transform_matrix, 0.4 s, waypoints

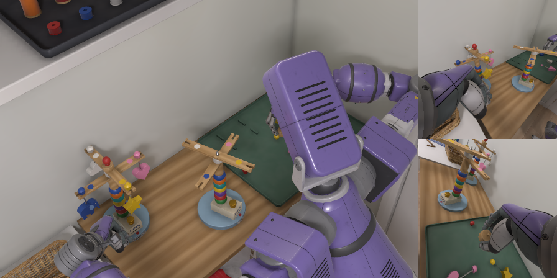R 367 -294 187, 0 0 -100, 83 56 0, 24, tips 15 25 124, 24 64 125, 6 65 125, -10 42 56. L 423 323 267, -25 -43 -87, -87 50 0, 0, tips 21 -44 81, 17 -48 125, 6 -44 74, -10 -40 66. Base. Camera -219 680 1344, 47 -50 -72, -77 -63 -6
right matrix: -0.562 0.827 -0.002 0.367 0.827 0.562 -0.001 -0.294 0.001 -0.003 -1.000 0.187; gripper: 0.024; thumb: 0.015 0.025 0.124; index: 0.024 0.064 0.125; middle: 0.006 0.065 0.125; ring: -0.010 0.042 0.056
left matrix: -0.434 -0.865 -0.251 0.423 -0.751 0.501 -0.431 0.323 0.498 0.001 -0.867 0.267; gripper: 0.000; thumb: 0.021 -0.044 0.081; index: 0.017 -0.048 0.125; middle: 0.006 -0.044 0.074; ring: -0.010 -0.040 0.066
base: 0.000 0.000 0.000

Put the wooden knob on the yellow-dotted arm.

right matrix: -0.772 0.635 0.001 0.390 0.635 0.772 -0.002 -0.219 -0.002 -0.001 -1.000 0.258; gripper: 0.010; thumb: 0.015 0.038 0.121; index: 0.023 0.060 0.124; middle: 0.006 0.057 0.123
left matrix: -0.434 -0.865 -0.250 0.423 -0.750 0.501 -0.431 0.323 0.499 0.000 -0.867 0.267
